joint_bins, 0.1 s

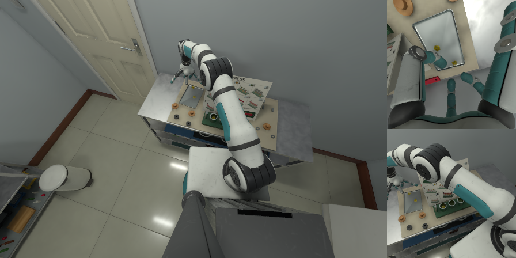R joints -23 66 50 0 65 23, 723 280 180, -1 -1 -100, 100 0 -1, 40, tips 0 -28 132, 112 -36 129, 16 23 132, -16 22 133, -111 -36 131. Torso joints 797. Base. Camera 3 193 919, 40 2 -92, 6 -100 0

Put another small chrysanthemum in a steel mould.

130 126 139 128 119 116 64 128 128 128 128 128 128 128 128 128 128 128 128 128 128 128 128 128 128 128
